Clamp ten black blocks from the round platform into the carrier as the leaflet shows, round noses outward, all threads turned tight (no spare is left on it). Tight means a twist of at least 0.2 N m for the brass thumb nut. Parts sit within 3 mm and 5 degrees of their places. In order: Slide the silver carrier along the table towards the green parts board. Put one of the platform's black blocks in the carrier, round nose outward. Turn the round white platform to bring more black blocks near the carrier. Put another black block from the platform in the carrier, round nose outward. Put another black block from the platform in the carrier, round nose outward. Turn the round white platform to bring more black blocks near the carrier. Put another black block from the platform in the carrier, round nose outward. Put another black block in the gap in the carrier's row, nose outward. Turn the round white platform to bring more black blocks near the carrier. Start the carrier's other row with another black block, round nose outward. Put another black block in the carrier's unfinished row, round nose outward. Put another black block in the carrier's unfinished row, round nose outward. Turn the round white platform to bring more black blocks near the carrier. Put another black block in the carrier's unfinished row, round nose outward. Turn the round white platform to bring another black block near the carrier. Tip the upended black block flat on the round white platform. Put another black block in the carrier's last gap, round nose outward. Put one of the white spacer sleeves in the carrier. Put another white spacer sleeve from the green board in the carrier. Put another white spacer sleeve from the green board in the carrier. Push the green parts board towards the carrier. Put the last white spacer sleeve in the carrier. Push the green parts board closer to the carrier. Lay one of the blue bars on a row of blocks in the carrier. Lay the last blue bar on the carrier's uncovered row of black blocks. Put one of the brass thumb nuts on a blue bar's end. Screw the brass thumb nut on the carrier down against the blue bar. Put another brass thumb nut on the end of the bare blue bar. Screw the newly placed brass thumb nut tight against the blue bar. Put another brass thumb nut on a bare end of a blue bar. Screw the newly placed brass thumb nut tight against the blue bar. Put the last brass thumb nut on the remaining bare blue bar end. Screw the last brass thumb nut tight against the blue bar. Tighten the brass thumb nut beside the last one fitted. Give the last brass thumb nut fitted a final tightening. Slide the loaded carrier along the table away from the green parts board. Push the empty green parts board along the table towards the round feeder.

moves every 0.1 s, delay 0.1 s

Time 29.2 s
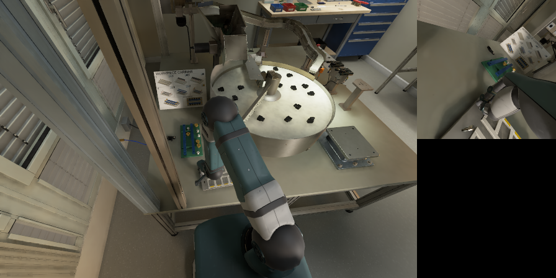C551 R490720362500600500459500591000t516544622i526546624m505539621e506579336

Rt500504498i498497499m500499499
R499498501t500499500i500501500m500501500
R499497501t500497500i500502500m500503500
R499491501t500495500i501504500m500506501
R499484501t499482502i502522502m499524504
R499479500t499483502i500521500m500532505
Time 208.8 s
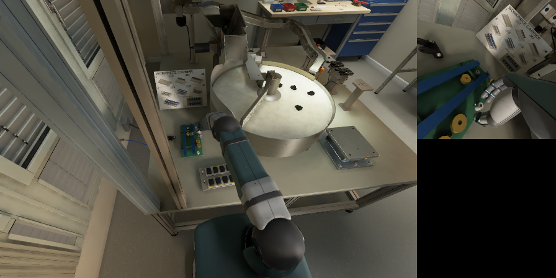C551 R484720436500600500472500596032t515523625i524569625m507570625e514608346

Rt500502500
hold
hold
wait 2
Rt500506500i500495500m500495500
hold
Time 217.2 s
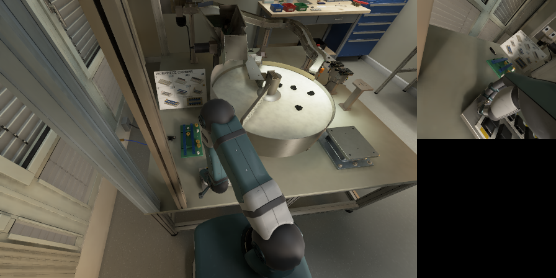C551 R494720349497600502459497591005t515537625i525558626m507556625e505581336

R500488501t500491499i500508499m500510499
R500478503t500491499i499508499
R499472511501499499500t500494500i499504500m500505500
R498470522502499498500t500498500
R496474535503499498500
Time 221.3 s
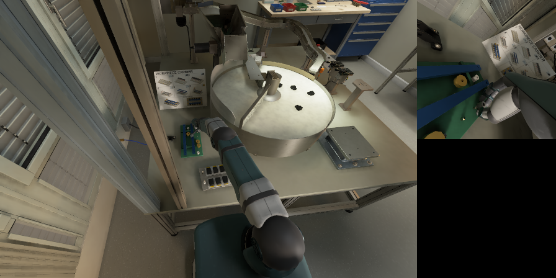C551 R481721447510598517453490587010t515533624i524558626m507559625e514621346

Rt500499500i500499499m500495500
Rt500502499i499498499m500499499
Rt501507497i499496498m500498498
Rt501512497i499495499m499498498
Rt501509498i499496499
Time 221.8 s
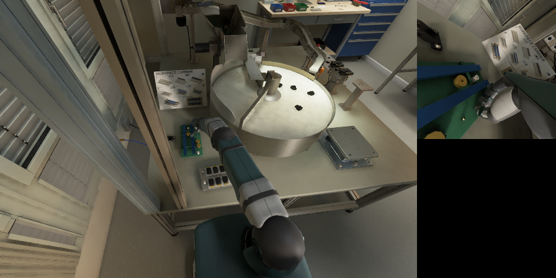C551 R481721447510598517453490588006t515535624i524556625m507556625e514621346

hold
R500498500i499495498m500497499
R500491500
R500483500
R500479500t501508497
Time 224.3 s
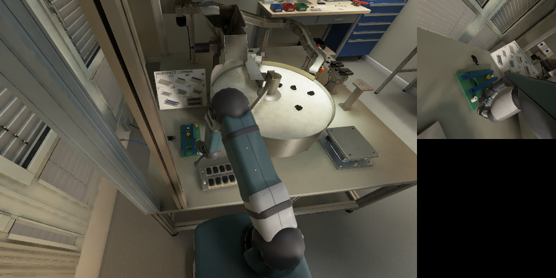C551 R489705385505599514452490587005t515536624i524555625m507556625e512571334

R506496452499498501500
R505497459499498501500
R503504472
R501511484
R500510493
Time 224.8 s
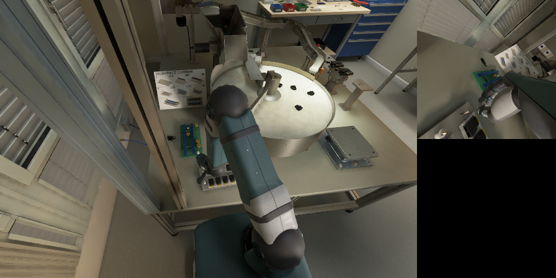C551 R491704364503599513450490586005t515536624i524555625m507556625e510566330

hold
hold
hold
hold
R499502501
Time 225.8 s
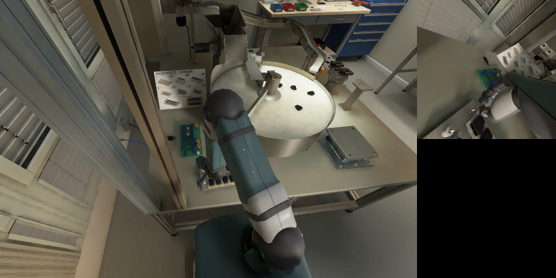C551 R491709364503599513450491586005t515536624i524555625m507556625e508570332

R500506500
R500506500
R501506500
R501506500
R500506499
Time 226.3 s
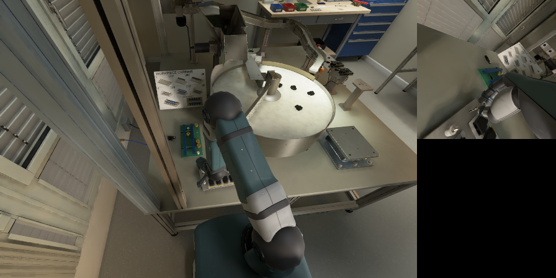C551 R491712364503599513450491586004t515536624i524555625m507556625e508573333

R500499500
R500498500
hold
hold
hold
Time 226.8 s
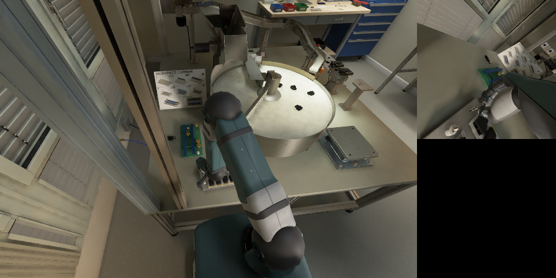C551 R491712364503599513450491586005t514536624i524555625m507556625e508574333

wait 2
R500501500
R500502500
R500502500
R500502500
hold
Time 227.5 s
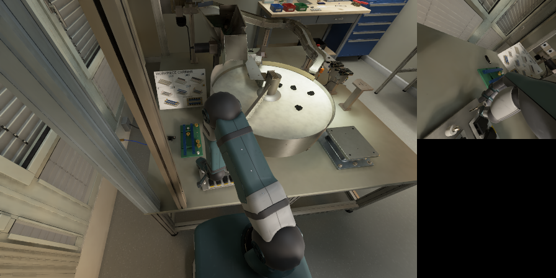C551 R491712364503599513450491586004t514536624i524555625m507556625e507574334

hold
R501501500
R501500499
R500500499
R499499499
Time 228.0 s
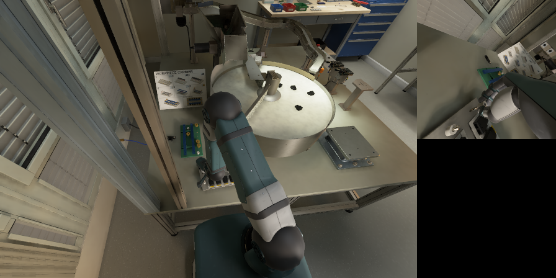C551 R491712364503599513450491586004t514536624i524555625m507556625e508574333

R498500500
R499501501
hold
R500502501
hold
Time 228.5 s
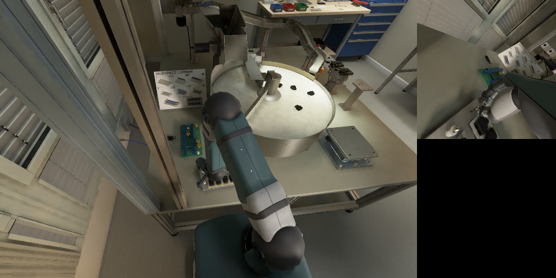C551 R491712364503599512449491586005t514536624i524555625m507556625e507574333

R501501500
hold
R500501501
R500502501
R500502500
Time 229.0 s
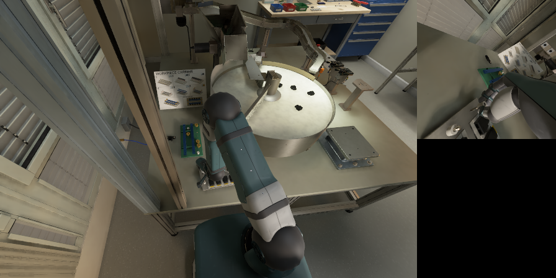C551 R491712364503599512450491586005t514536624i524555625m507556625e507574334

R500502500
R500502501
R500502501
R500502500t502510497i499495499m499495498
R500502500
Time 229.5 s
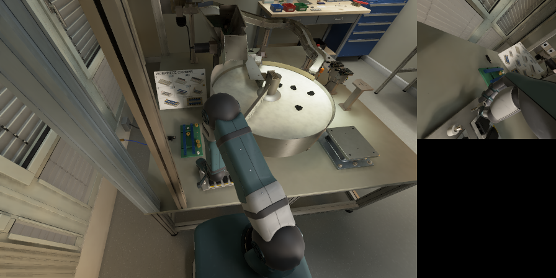C551 R491713364503599512450491586005t514536624i524555625m507556625e507575334

R500502500
R500502501499500500500
hold
R500501500500500500500
R500502500
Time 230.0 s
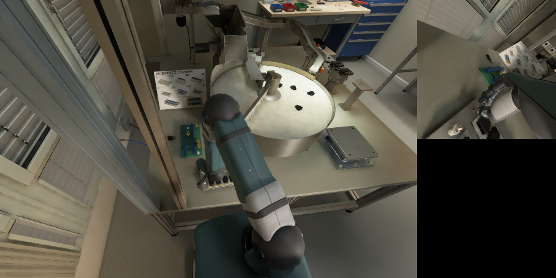C551 R491714364503599512450492586004t515536624i524555626m506555624e507576334

hold
R500502500
hold
R500502500
R501502500
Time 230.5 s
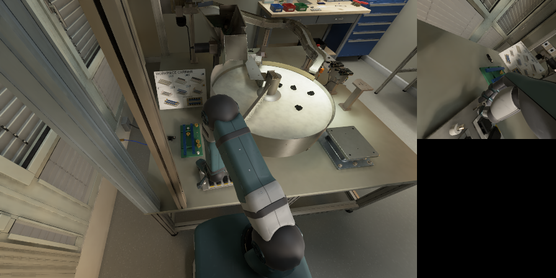C551 R491715364503599512450491586004t515536624i524555626m506555624e507577335

R501502501
R500502501
R500502500
R500502500
R500502501
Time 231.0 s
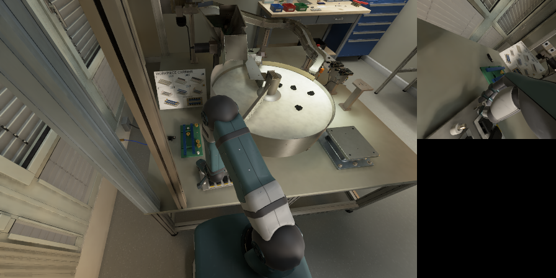C551 R491716364503599512450491586004t515536624i524555626m506555624e507578335

R500502500
R500502500t500511497i499494498m500497499
R500502501
hold
R500502500
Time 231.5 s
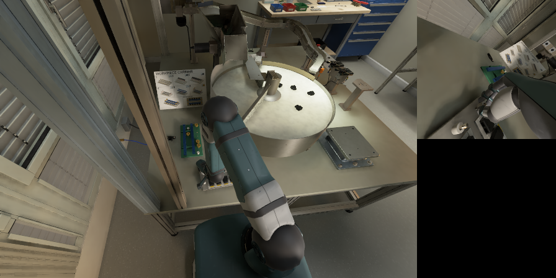C551 R491717364503599512450491586004t515536624i524555626m506555625e506579336

hold
R500502501
hold
R501502500
hold
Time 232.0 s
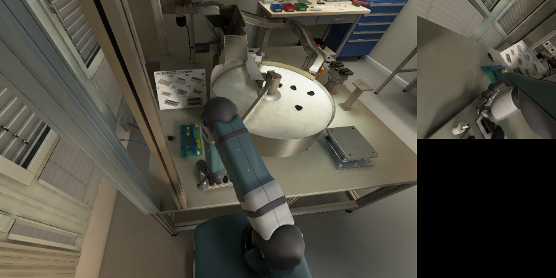C551 R491718364503599512450491586004t515536624i524555626m506555625e506579336

R500502501
R500502500
R500502500
hold
R500502500
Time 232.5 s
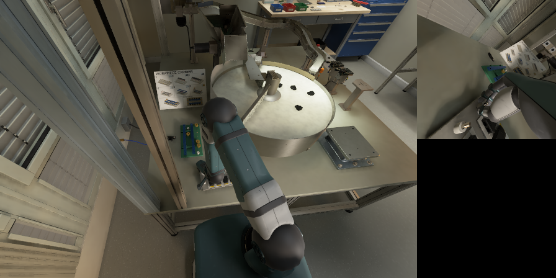C551 R491719364503599512450491586004t515536624i524555626m506555625e506580336

hold
R500502501
R500502501
R501502500
R501502500
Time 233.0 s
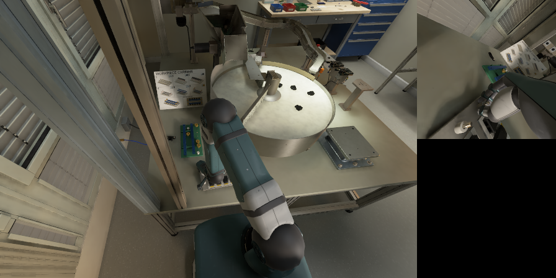C551 R491720364503599512450491586004t515536624i524555626m506555625e506581337

R500502500
R500502501
hold
R500502500
hold
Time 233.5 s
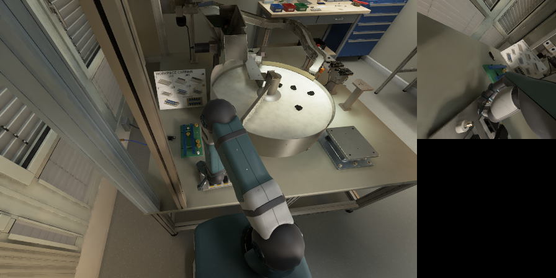C551 R491720364503599512450491586004t515536624i524555626m506555625e506582337

R500503500
hold
R500503501
hold
hold
R500502500
R500500501
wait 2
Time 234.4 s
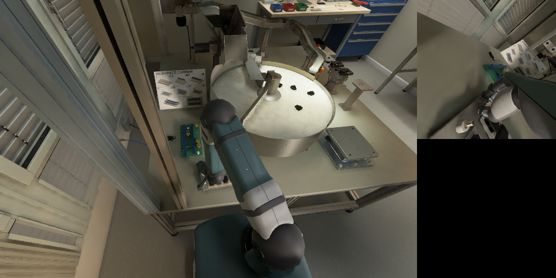C551 R491720364503599512450491586004t514536624i524555626m506555625e506582337

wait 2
Rt500509497m500497499
R500500500t500504499i499498499m500499499
R500499500t500499500i500501500m500501500
R500497500t500497500i500503500m500503500
R500489500t500495500i500505500m500505500
R501478500t500494500i500509500m500507500
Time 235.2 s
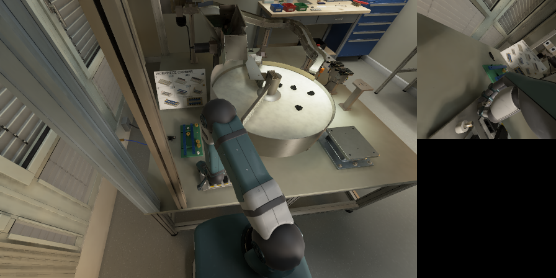C551 R491720363503599512450491586007t514534624i524556626m506557625e506582337

R503468498499502501500t501497500i500507500
R505463497498504502500i500503500
R504466504498506504500
R501474515497508504500
R496484531497509505500
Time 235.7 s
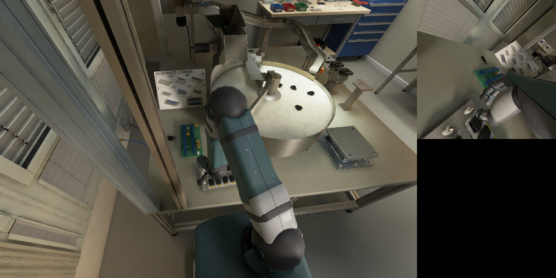C551 R492704364501599510455491589019t515530624i524564626m506564625e510566330

R492492543497509505500
R490500548497508504500m501500500
R489507548498507504500
R488512546499506503500
R489515543499504503500
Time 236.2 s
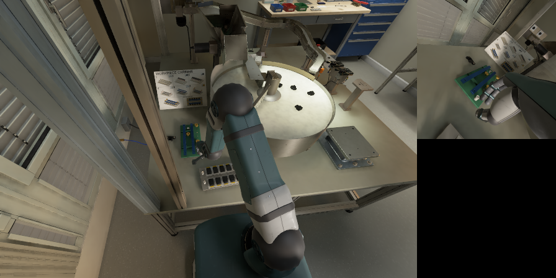C551 R488701384494600505469493595019t515530624i524563626m507564625e513567331

R492513534500503502500
R495509523500502501500
R497504511
R499502504
hold
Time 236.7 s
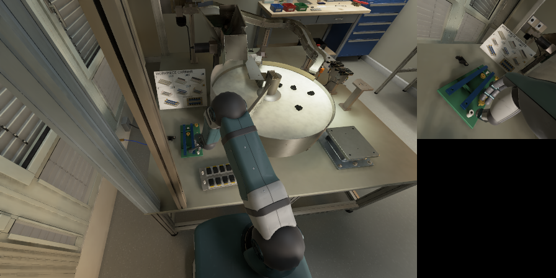C551 R484707400491600504474494596019t515530624i524563626m507564625e512576337

hold
R501510499500501501500
R500521499
R500527500500501501500
R500526500
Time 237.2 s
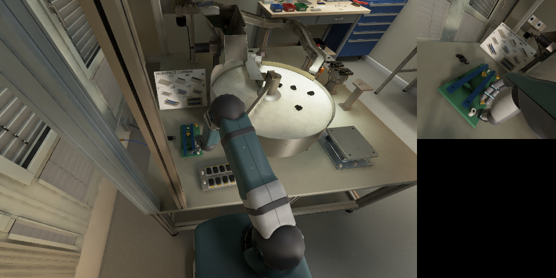C551 R484711400490599504475494597019t515530624i524563626m507564625e511580338

R500520499
R500514499
R500507500
hold
hold
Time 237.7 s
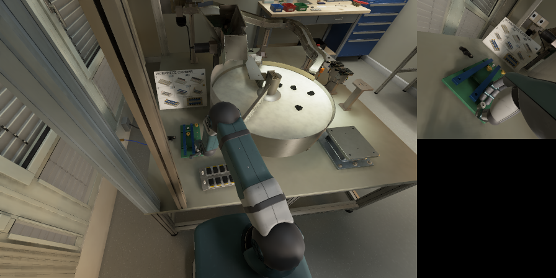C551 R483721400490599504476493597019t515530624i524563626m507564625e510588341

hold
Rt500505500i500494500m500495500
hold
Ri500494500
Rt500504500i500493499m500495500
Rt500502500i500494500m500495500
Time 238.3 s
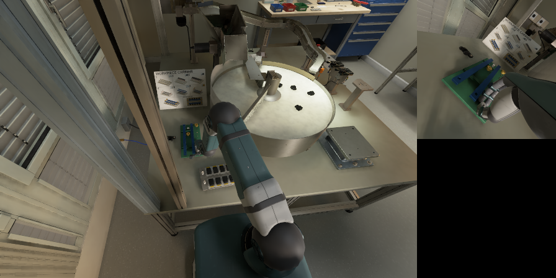C551 R483721400490599504476493597010t515534624i524558626m507559625e510588341

Ri499498499m499499499
Rt501506498i499498499m499498498
Rt502511496i498497498m499496497
Rt502512496i499496498m500495498
Ri498494498m500494498
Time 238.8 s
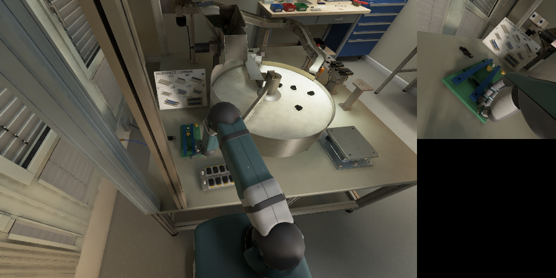C551 R483721400490599504476493597006t515536624i524555626m506558625e510588341

Rt501509497
Ri499493498
hold
hold
R500493500
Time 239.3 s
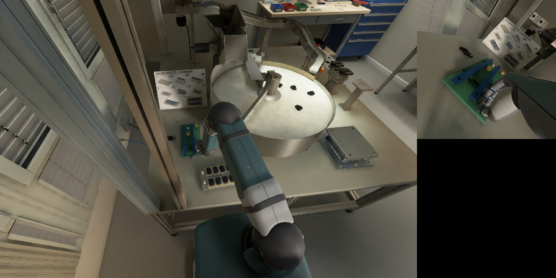C551 R483721400490599504476493597004t515537624i524555626m506558625e510588341

R500485500
R500479500
R500479500t501506498i498496498m500496498
R500487500
hold
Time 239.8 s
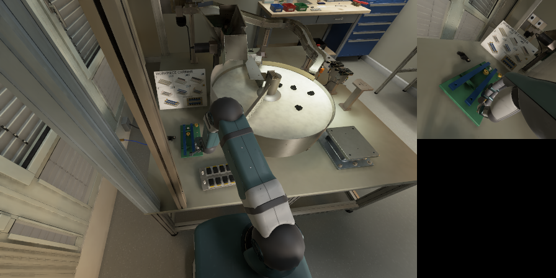C551 R484713400490599504476493597004t515537624i524554625m507558625e511582339

Rt502507498i499497499
hold
R502499499
R509498495500502500500
R519496489500503500500
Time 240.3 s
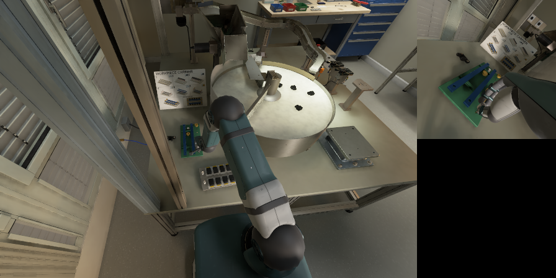C551 R484712399490599504476493597005t515536624i524555625m507557625e511581339

R530494483500504500500
R539493479500506500500
R543493476500507500500
R544492476500507500500t501509497i499495498m499496498
R544492476500508499500t501510497m499495498
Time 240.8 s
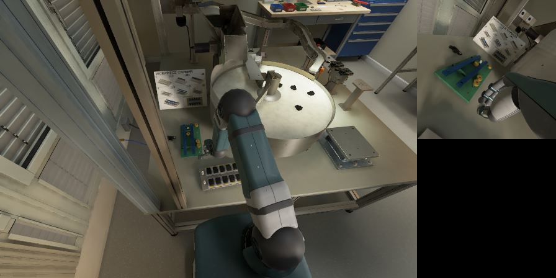C551 R500709390490599506485493599005t515536624i524555625m507557625e519574337

R545492476500508499500i499494498
R545492476500509499500
R545492476500510500500
R545493476499510500500
R545493476499511499500
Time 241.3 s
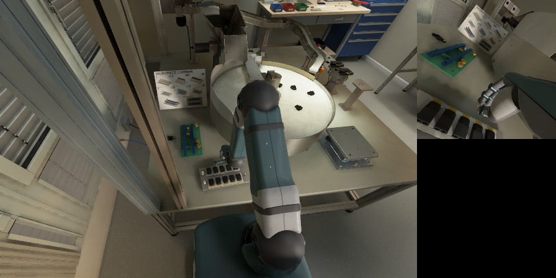C551 R522704377491599508501492600004t515536624i524554625m506557625e531567336

R546493476500511499500
R545492476500511499500
R541493478500511499500
R534496482500510499500
R524504488500507499500
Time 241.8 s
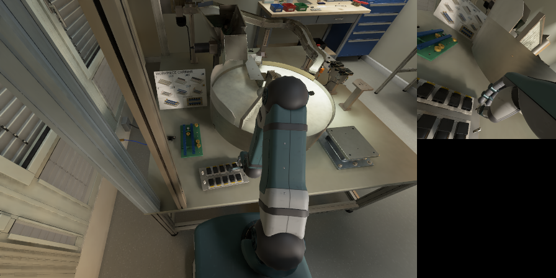C551 R544700364494599509520492598004t515536624i524554625m506557625e546562332

R514510493
R507509497500502500500
R503504499500501500500
hold
hold
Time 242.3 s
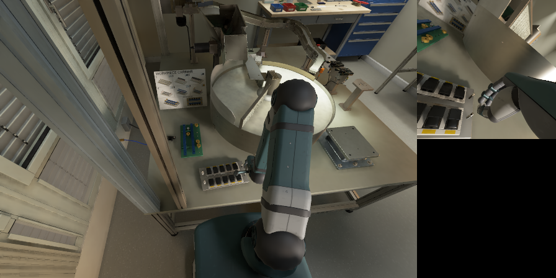C551 R551703360494599510527492596004t515536624i524554625m506557625e551565334

hold
R501502500
R501504500
R500506500
R500506500
R500506500
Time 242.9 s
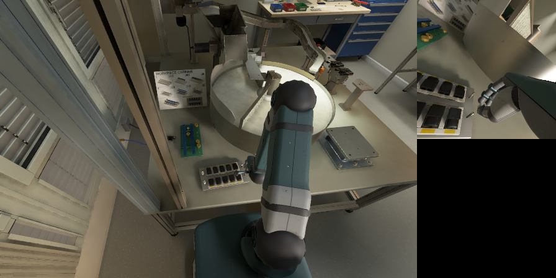C551 R551705361495599510527492596004t515536624i524554625m506557625e551567335

R500506500
R500506500
R500505500
R500505500
R500506499
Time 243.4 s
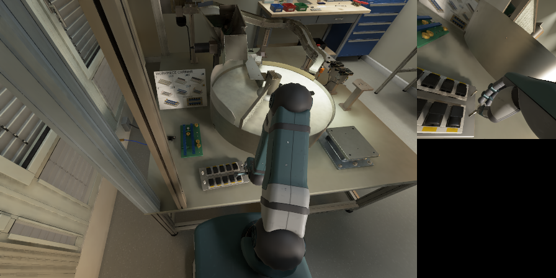C551 R551708361495599509527492596004t515536624i524554625m506557625e552570337

R500506499
R500506500
R500506500
R500506500
R500506500
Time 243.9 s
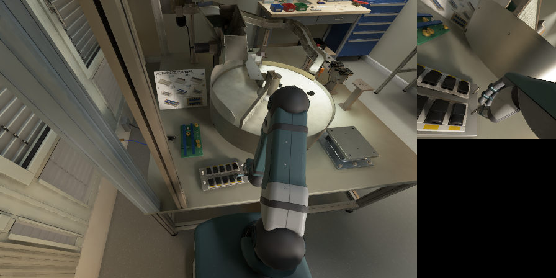C551 R551711360495599510527492596004t515537624i524554625m506557625e552574339

R500499500
R500498500
hold
hold
hold
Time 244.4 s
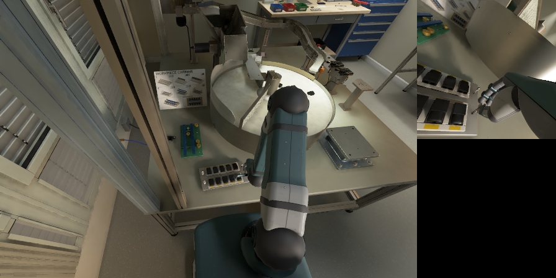C551 R551711360495599509527492596004t515537624i524554625m506557625e552574339

hold
Rt500505499i499496499m500496498
R500501500
R500502500
R500502500t501507498i499497499
R500502500t501508497
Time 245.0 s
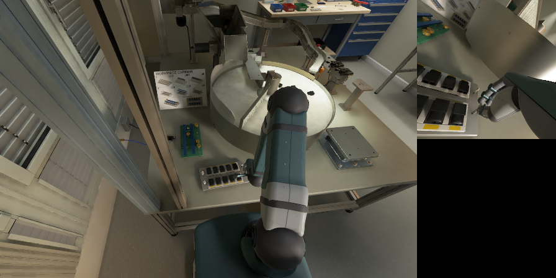C551 R551711361495599510527492596004t515536624i524554625m506557624e552574339

Rt501509497i498496498m500496498
Rt501510497i498495498m500495498
R500501500
R501500499
hold
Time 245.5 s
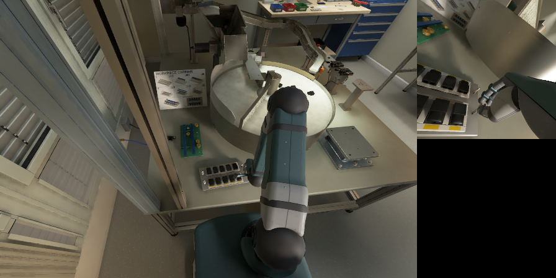C551 R551711361495599510527492596004t515537624i524554625m506557624e552574339

R500499500
R498499500t500506498i499496498m500496498
R499500500t500505498
R500502500
R500502501t500506498i499497499
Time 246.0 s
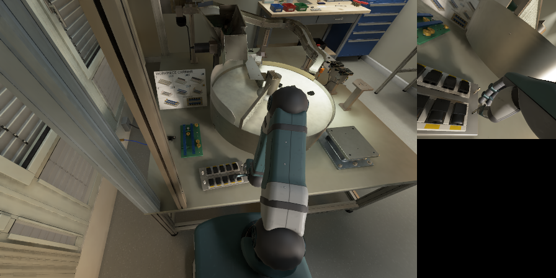C551 R551711360495599509527492596005t514536624i524554625m506557624e552574339

R500502501
R500502500
R500502499t501508498i499496499
R500502500t501507498i499497499m500497499
R500502500
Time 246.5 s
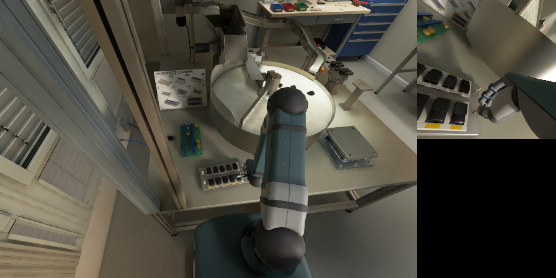C551 R551712360495599510527492596005t514536624i523554625m506557624e552575339

R500502500
R500502500
R500502500
R500502501
R500502501
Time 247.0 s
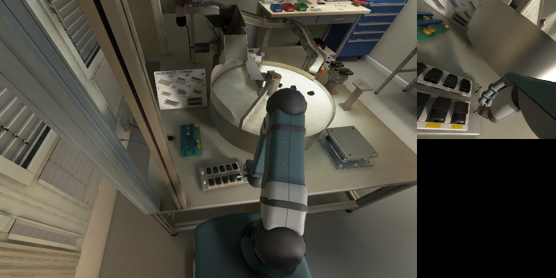C551 R551713360495599510527492596005t514536624i523554625m506557625e552576340

R500502500
R500502500t501509498i500496499m500496499
R500502501t501508498
Rt501507498i500497499m500497499
R500502500t501509498i499497499m500496498
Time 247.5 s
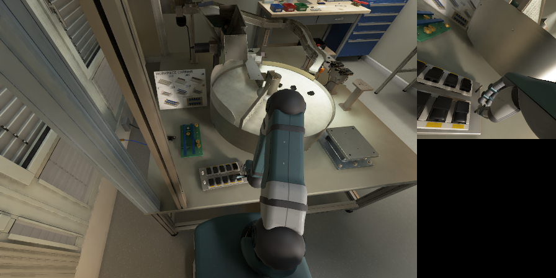C551 R551714361495599509527492596004t514535624i524553625m506557625e552577341

R500502500t501510497
R500502500t501509497
Rt501507498m500497499
R500502501
R500502501
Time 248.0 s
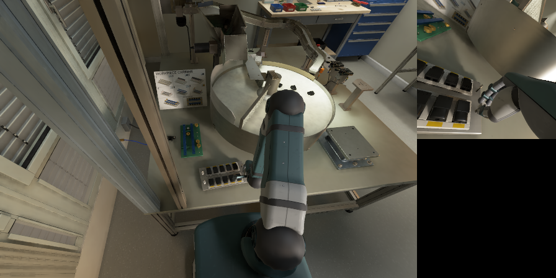C551 R551715360495599510527492596005t514536624i524554625m506557625e552578341

R500502500
R500502500
R500502500
R499502500
hold
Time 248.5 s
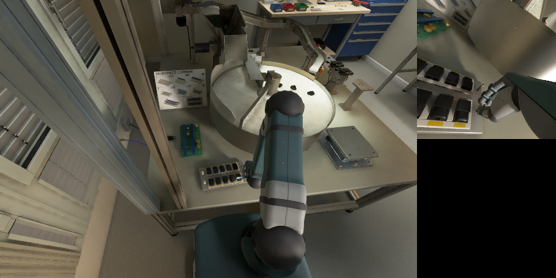C551 R551716360495599510527492596005t514536624i524554625m506557625e552579341

R500502501
R500502501
R500502500
R500502500t501509497m500497498
R500502500t501508498
